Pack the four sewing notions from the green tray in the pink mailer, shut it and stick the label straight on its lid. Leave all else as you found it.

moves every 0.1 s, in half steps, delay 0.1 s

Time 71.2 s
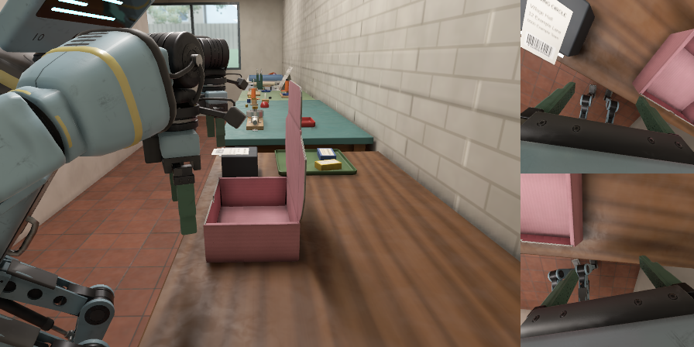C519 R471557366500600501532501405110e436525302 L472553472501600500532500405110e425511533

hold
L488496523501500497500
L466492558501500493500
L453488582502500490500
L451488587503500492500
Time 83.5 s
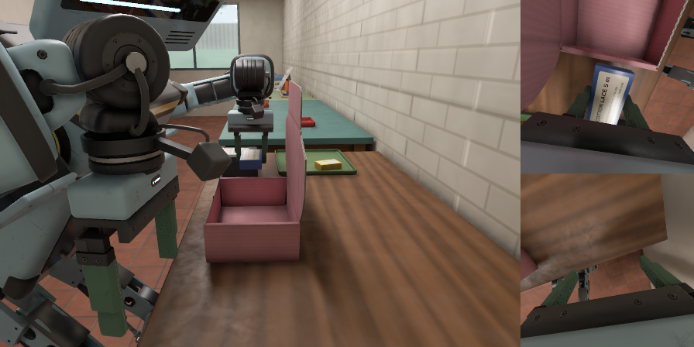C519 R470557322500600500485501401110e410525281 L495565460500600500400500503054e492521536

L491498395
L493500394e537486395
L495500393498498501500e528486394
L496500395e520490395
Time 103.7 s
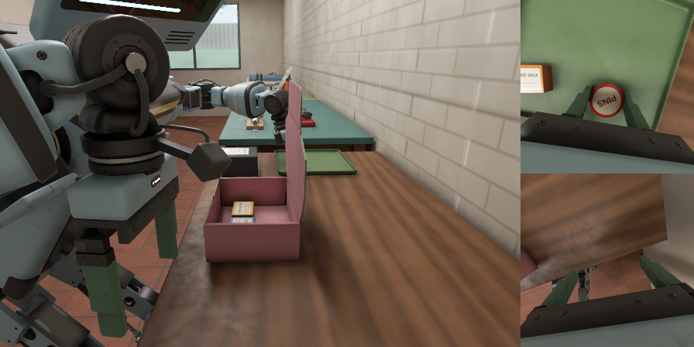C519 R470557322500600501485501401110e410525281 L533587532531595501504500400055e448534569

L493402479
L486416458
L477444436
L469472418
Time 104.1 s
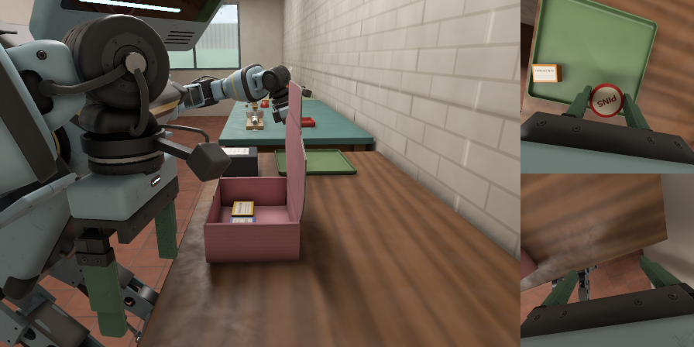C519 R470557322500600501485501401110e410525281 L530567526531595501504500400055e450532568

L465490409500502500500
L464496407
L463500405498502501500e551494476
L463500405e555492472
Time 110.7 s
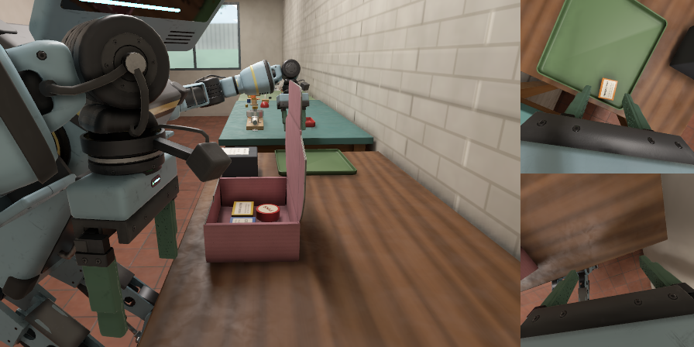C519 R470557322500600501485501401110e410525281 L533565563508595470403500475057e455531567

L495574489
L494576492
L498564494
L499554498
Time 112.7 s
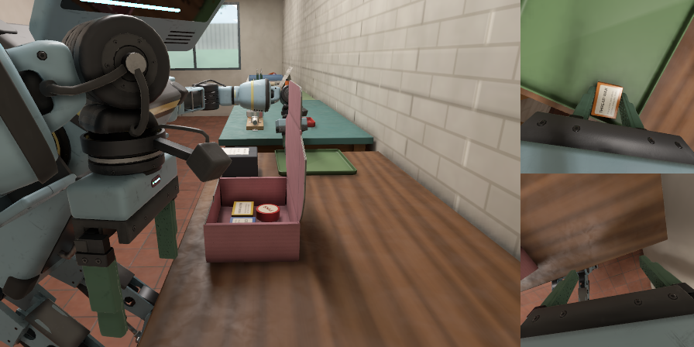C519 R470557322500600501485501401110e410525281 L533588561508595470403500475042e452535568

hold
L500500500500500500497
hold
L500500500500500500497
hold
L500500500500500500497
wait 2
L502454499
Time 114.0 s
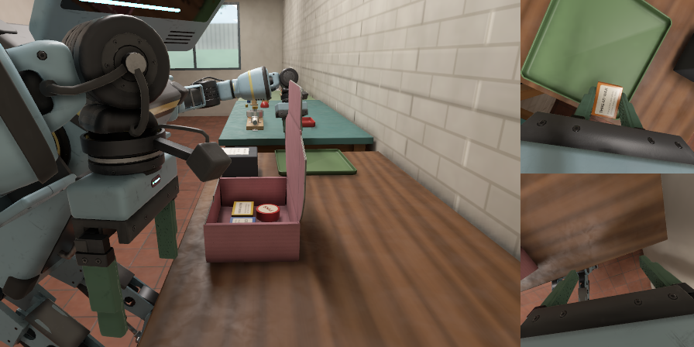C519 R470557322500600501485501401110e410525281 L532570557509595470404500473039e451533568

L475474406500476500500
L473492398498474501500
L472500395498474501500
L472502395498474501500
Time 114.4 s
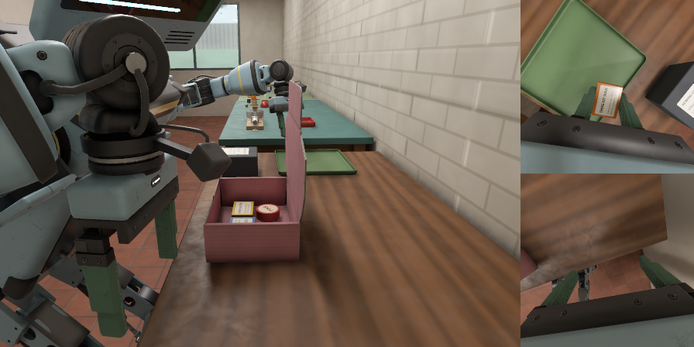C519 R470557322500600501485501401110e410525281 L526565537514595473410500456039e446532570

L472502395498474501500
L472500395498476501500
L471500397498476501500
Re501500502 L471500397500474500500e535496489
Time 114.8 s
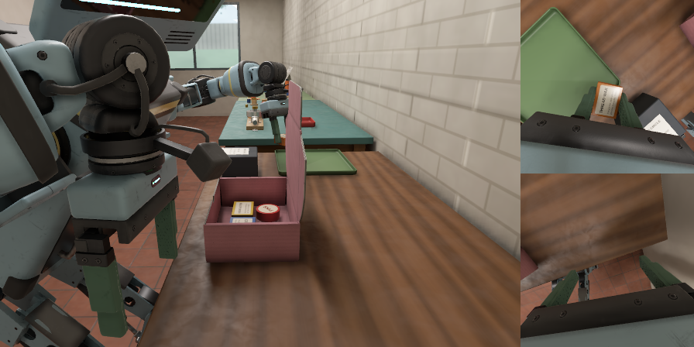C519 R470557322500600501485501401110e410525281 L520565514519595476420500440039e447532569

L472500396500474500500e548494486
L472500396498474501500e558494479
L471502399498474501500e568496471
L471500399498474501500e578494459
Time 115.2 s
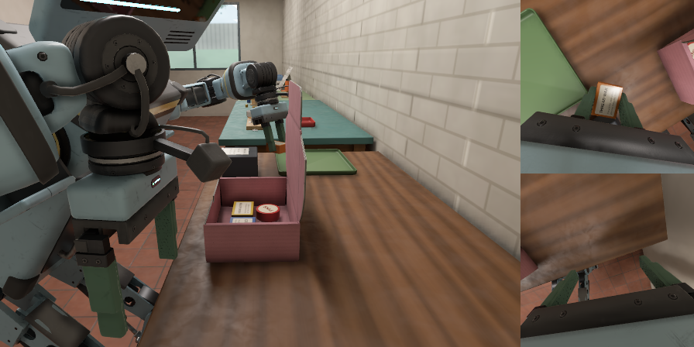C519 R470557322500600500485500401110e410525281 L514565491523595480433500426039e457531566

L471498397498474501500e591492443
L474500396500474500500e599490431
Re498494501 L477500397500474500500e600486419
L481500397498474501500e593482407
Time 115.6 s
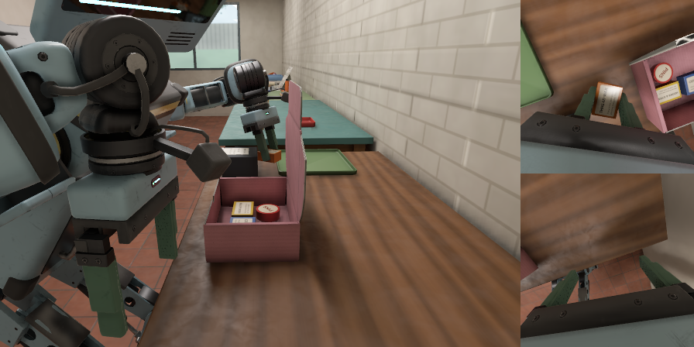C519 R470557322500600500485500401110e410526281 L508565469527595485449501414039e476529554

L485498395498474501500
L491500395500474500500
L495500393500476500500
L498500394498476501500
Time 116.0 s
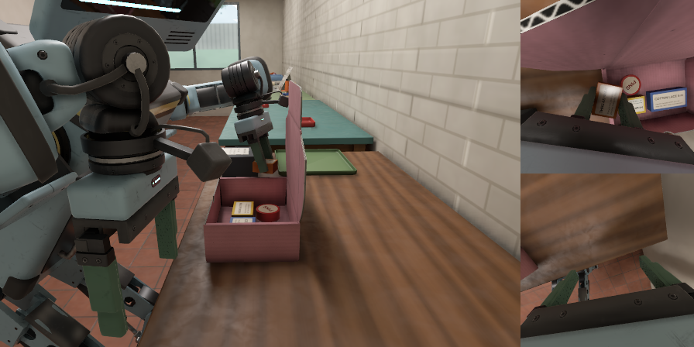C519 R470557322500600501485501401110e410525281 L506565446530595490466501406039e496525531

L500500395498474501500e540482380
L502500394500474500500e528480374
L501500393500474500500e518486376
L501498393498476501500e507488381
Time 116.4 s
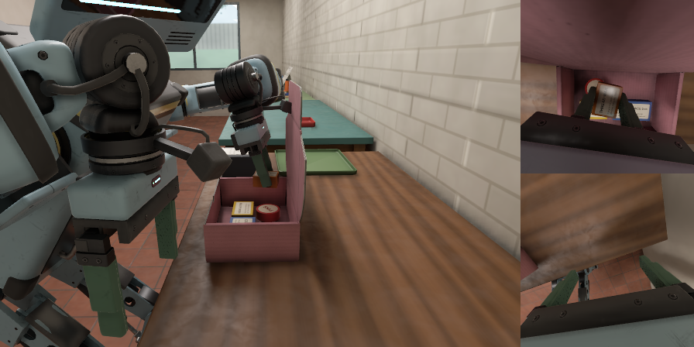C519 R470557322500600501485501401110e410525281 L506565423530595496485501401039e506522503

L503498401499478498500
L501500441499486498500
L500500480
hold
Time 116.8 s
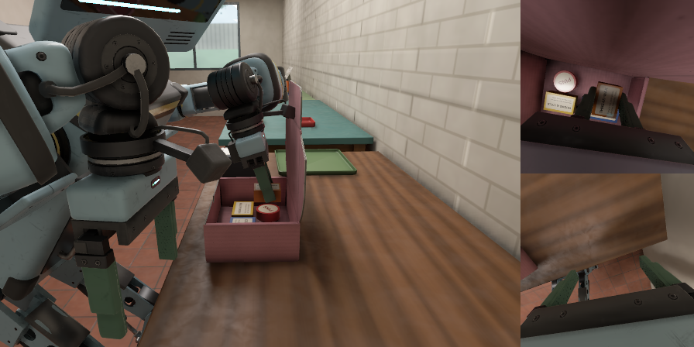C519 R470557322500600501485501401110e410525281 L506565406531595500499501400039e506520481

hold
L504538500
L508576499
L507590501
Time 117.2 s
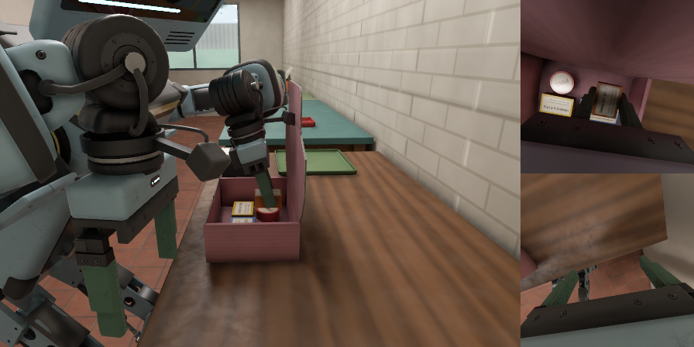C519 R470557322500600501485501401110e410525281 L507571406531595500499500400039e507522481

L503582501
L500562500
L498538501500500500511e500514500
L498516501
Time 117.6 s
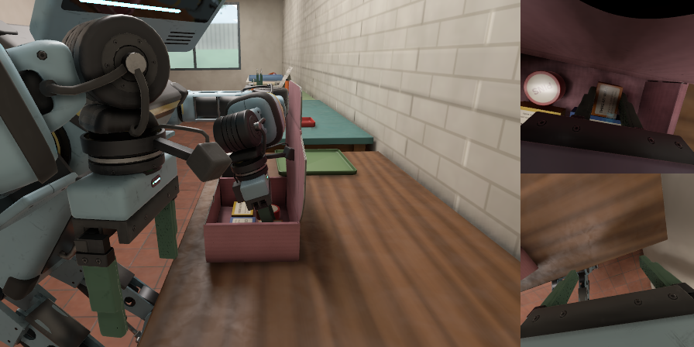C519 R470557322500600501485501401110e410525281 L507586406531595500499500400039e507532481

hold
L500500500
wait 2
L500454500
L500406500
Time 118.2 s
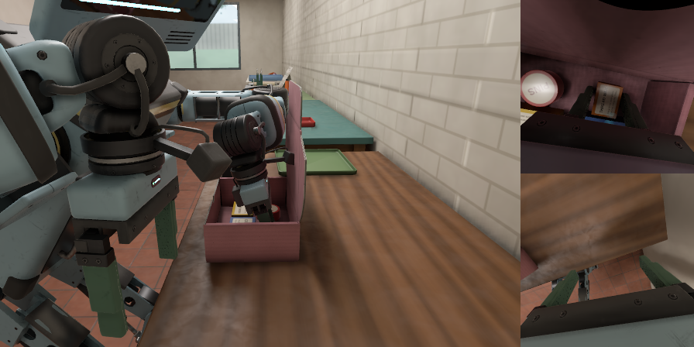C519 R470557322500600501485501401110e410525281 L507588406531595500499500400050e507532481

L496388500
L491398500e494440501
L494438501
L498480501
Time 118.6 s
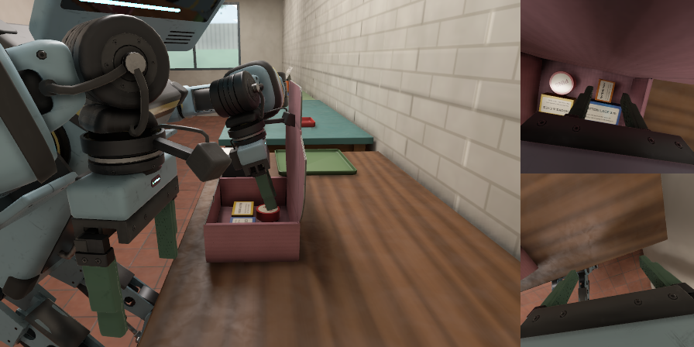C519 R470557322500600501485501401110e410524281 L506566406531595499499500400050e506521481

hold
hold
B499500500
B493498502
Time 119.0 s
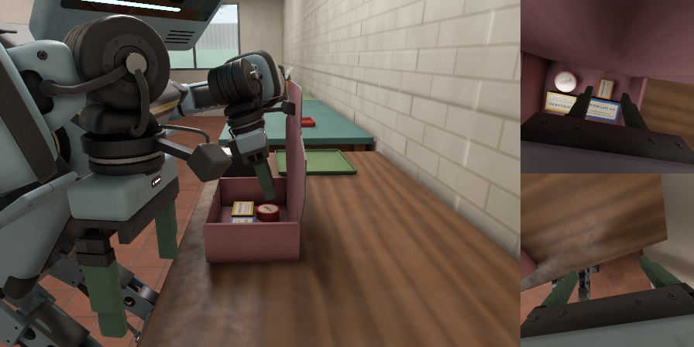C519 R470557322500600501485501401110e410524281 L506563406531595500499500400050e506519481

B482495506
B469491510
B457488513
B448486516
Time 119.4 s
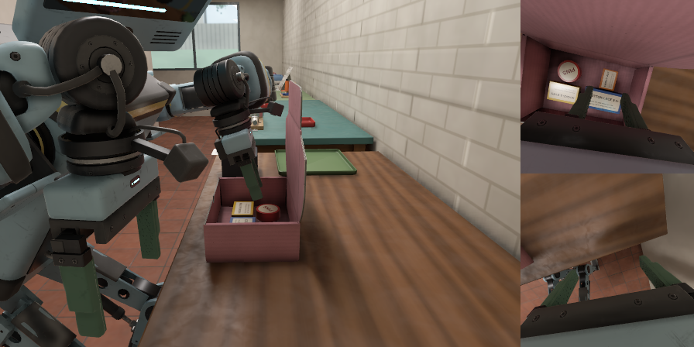C519 R463557323500600501487501401110e405524281 L497564407531595500501500400050e498519482

B443485518
B441484518
B441483518
B444484517
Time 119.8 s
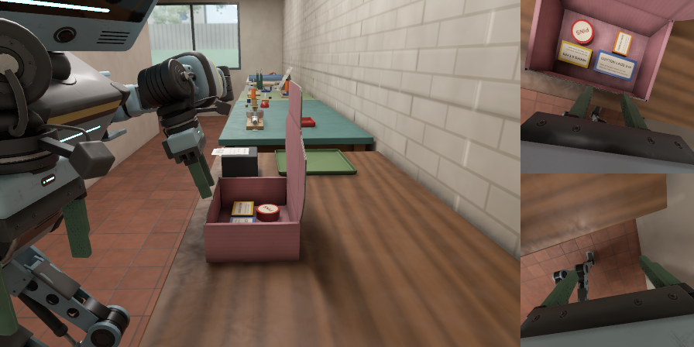C519 R442557323500600501493501400110e388524278 L472564409531595502506500400050e470519484

B451486515
B460489513
L504502500 B471492510
B483496505
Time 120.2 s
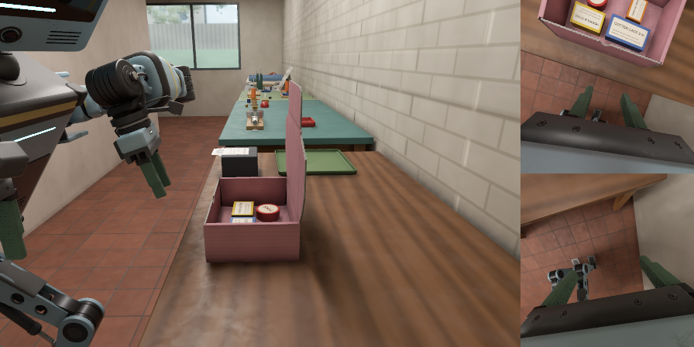C519 R425556322500600501497501400110e372524275 L451563410531595503511500401050e445519484

hold
hold
hold
hold
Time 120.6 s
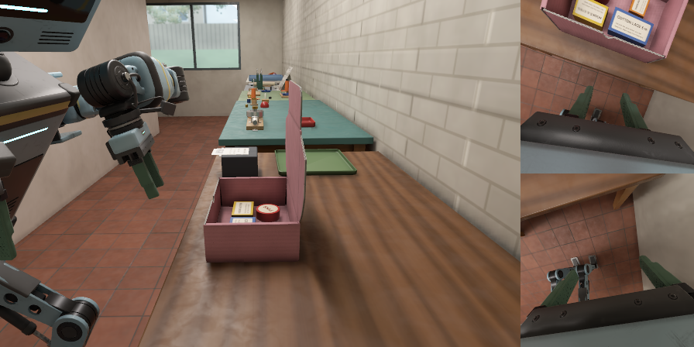C519 R424557322500600501498501400110e369524274 L449564410531595503511500401050e440519484

hold
hold
hold
R519478538500486496460 L513478536501516497500
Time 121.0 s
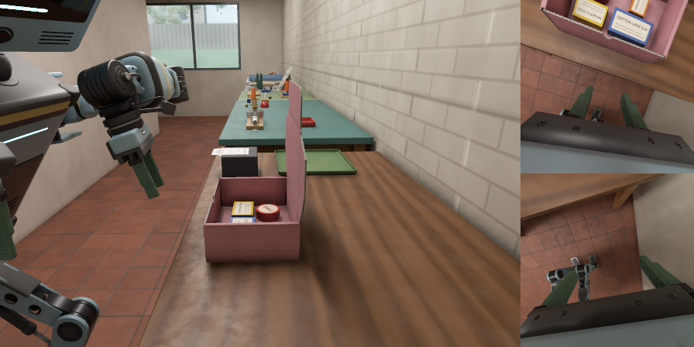C519 R424557322500600501498501400110e369524274 L449564410531595503511500401050e440519484

R534454574502472488460e572468521 L525456572504530494500
R544446592501466487460 L530448589504536494500
R545450589502466488460 L530450585504538494500
R553452582503466486500 L529450581504536494500
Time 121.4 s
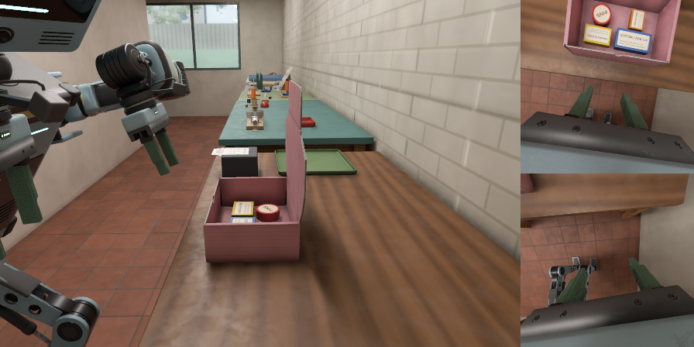C519 R431547337508600502518500402069e381519278 L454555424535594498489502401050e438517499

R560456579503464486500 L529450581505536496500
R570462570501464487500 L534452579507536495500e464492583
R578468564501464487500 L540456572506536493500e465494570
R586476557503466486500 L547462563504536494500e468500557
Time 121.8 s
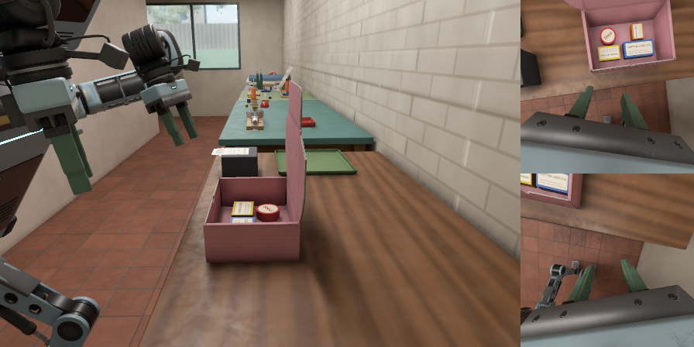C519 R445538353517598506543498410050e398510288 L461544442537592492463507407050e431515518

R593482549503466486500 L554466555504538494500
R601486541503466486500e548492545 L561468545506538493500
R605492535501466487500e543492544 L568474536506536493500
R607494530500466485500 L577480526504536494500
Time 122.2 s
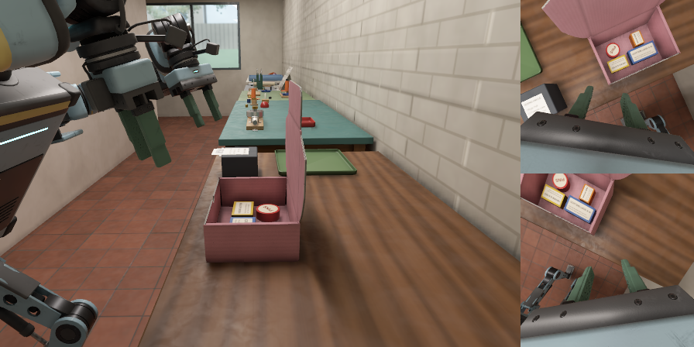C519 R466534364524596512565494424050e410507298 L473536453538591484439512422050e425516528

R609496529502466484500 L584484518504536494500
R609496529503468486500 L593488508506536493500
R608496527501468487500 L598492501505536491500
R608496527501468487500e545506568 L601494497503538492500
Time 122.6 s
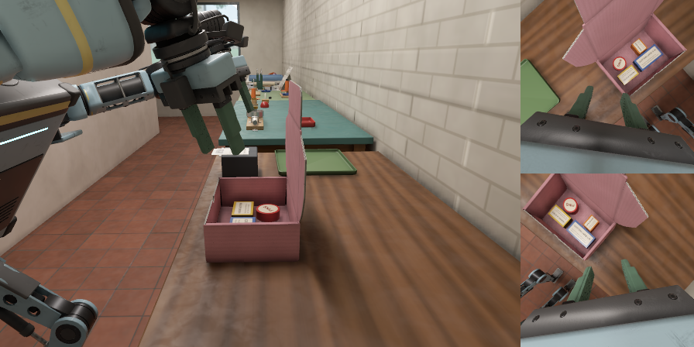C519 R490533370529594520581487443050e420508309 L492533457536590477421517441050e428517525

R605498526503468486500e539502570 L599496496504536494500
R595496522501472487500 L589496494504532494500
R582496519500476489500 L578496494504528494500
R568496516500480489500 L566494495504522494500
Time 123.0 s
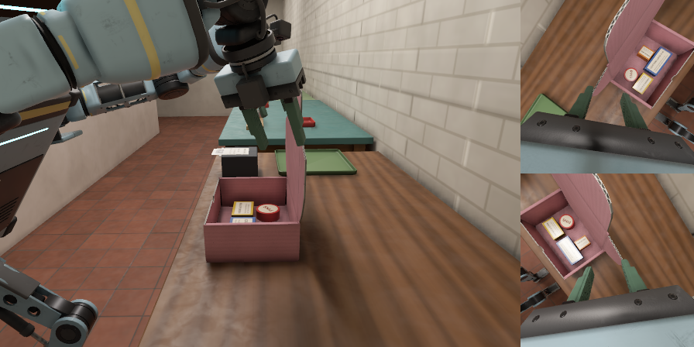C519 R511532376531591528591480463050e430509326 L513532456532590470409521464050e434516511

R539500509501488493500 L538498497502512495500
hold
R501498497
hold
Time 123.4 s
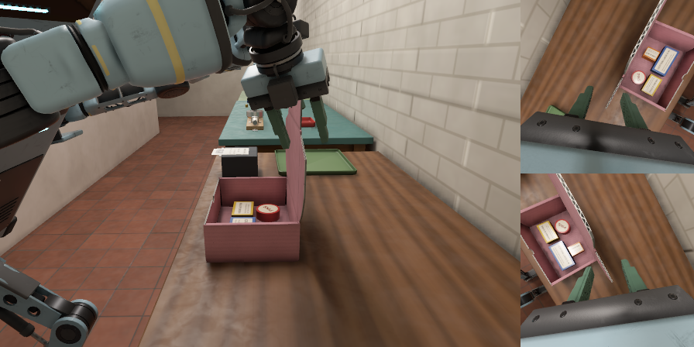C519 R518531378533589531592477470050e433510336 L519532456532589468407523472050e437514501

hold
R500500500
hold
R500514500 L499514498
R503538501 L500536496e498518516
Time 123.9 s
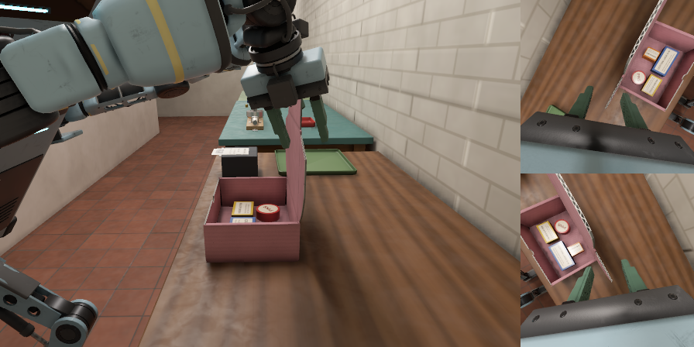C519 R518531378533589531592476469050e433510336 L519532456532589469407524471050e437515501

R505554502500498500500 L502552495500498500500e501522522
R506554504500498500466 L500556496500498500466
R496540502 L492542497501498502500
R481518502500500500460 L481518497501498502460
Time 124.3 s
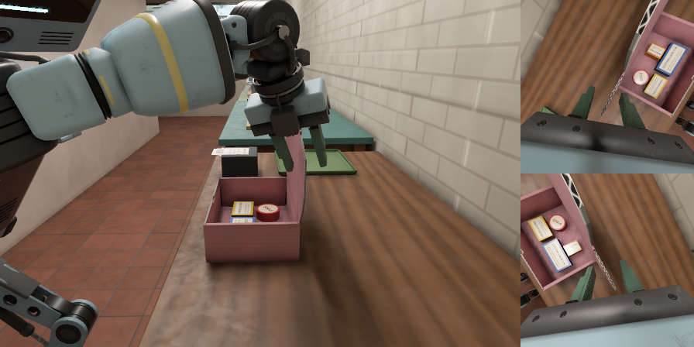C519 R519542378532590531593477470036e434515333 L519543455533589469407524470038e437519505

R470504500500500500471 L471504499500498500470
R465502500498502501500 L467502499500498500500
R467504499e485496465 L468506501
R468508501e487492471 L467508499501498502500
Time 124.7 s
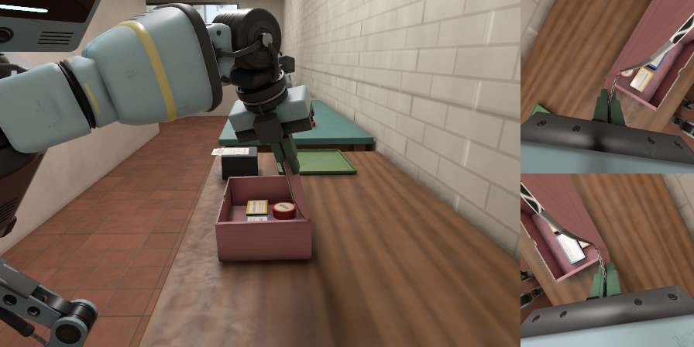C519 R513544379532590530592477470002e432517327 L513544454533590470408523469002e435522511

R477504501498502501500e489494481 L476506500
R489502500e498498494
R496500502500510500500 L495500498500490500500
R494502502504526500500 L494502496496476502500
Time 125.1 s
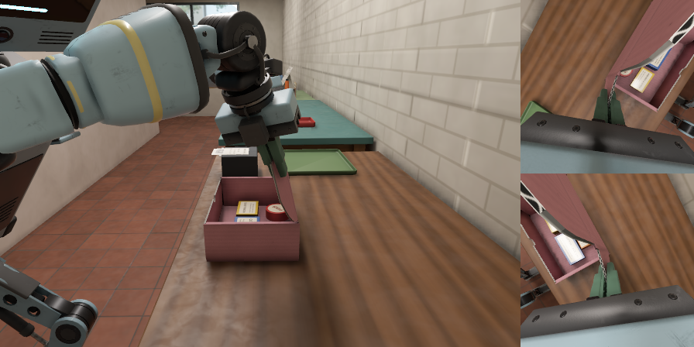C519 R509545379532590530592477469002e430516322 L509545454533590470408523468002e434523515

R491502504506536499500 L491502495494466501500
R490502507508536499500 L489504494494464501500
R490502507508536499500 L491504493494464501500
R492502508509536500500 L492504492492462501500
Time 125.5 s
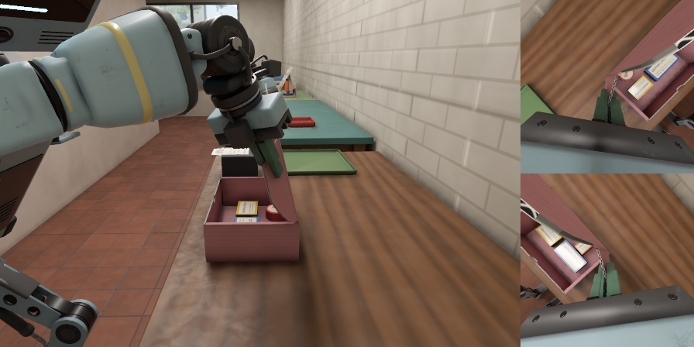C519 R507546380539588526581480446002e428516319 L507546453539588473418520446002e433524518

R493502509509536500500 L492502492492462501500
R491502510509536500500 L492502491494464501500
R491502510509536500500e499488503 L493502490494464501500e499494498
R493502509509534500500 L493502490492464501500e503490492
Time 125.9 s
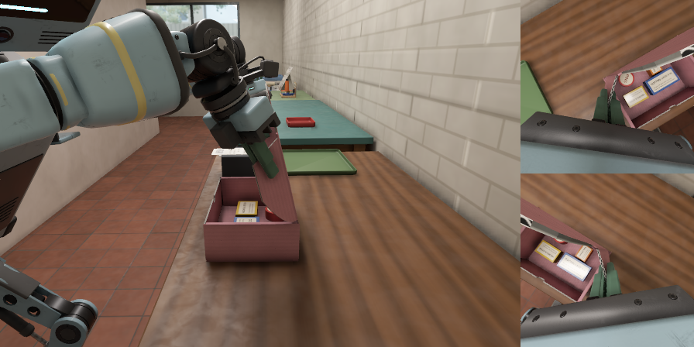C519 R505546381546587520563484424002e428516317 L505546452546586480437516424002e432524518

R494502511509534500500 L493502490492464501500
R495502513509536500500 L495502489492464501500
R495502513509536500500 L497502488492464501500
R495502513509534500500 L496502486492464501500
